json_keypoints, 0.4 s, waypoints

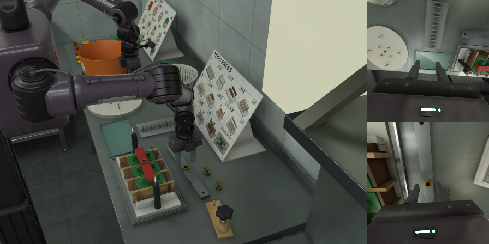R 503 -45 49, 0 0 -100, 100 7 0, 44. L 409 280 231, 0 -1 -100, 0 -100 1, 40. Base. Camera 124 -1076 1008, 28 77 -58, 94 -35 -2
{"right": {"points": [502.9, -44.6, 168.8, 471.1, -47.2, 48.8, 535.0, -42.7, 48.9]}, "left": {"points": [409.6, 281.0, 351.4, 409.0, 250.4, 231.5, 409.1, 310.4, 231.2]}, "base": [0.0, 0.0, 0.000]}

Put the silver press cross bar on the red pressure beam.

{"right": {"points": [502.8, -48.8, 133.3, 471.0, -51.4, 13.2, 534.8, -47.0, 13.3]}, "left": {"points": [409.3, 280.3, 351.4, 408.6, 249.7, 231.5, 408.8, 309.7, 231.2]}}
